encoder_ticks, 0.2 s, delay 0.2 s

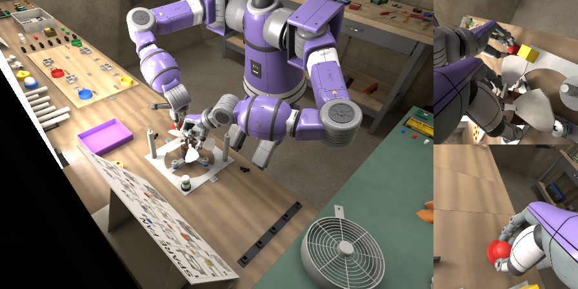R joints 106 22 -118 103 98 -94 -151, 345 -126 20, 0 1 -100, -63 -78 0, 27, tips 14 25 124, 24 67 125, 6 67 125, -10 43 55. L joints 89 51 -89 120 75 -41 -45, 417 45 81, 40 -9 -91, 23 97 1, 46, tips 15 -5 125, 15 -88 126, 6 -44 74, -10 -40 66. Torso joints 472. Base. Camera 841 566 727, -52 -49 -70, -72 70 4
3259,2298,709,3218,3162,977,334,27,14,25,124,24,67,125,6,67,125,-10,43,55,3062,2633,1038,3415,2906,1587,1539,46,15,-5,125,15,-88,126,6,-44,74,-10,-40,66,472,0,0,2048

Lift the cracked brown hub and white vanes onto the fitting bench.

3305,2320,743,3262,3204,936,347,33,15,23,124,24,69,125,6,71,125,-10,41,63,3058,2632,1037,3410,2904,1590,1534,46,15,-5,125,15,-88,126,7,-44,74,-11,-40,66,472,0,0,2048
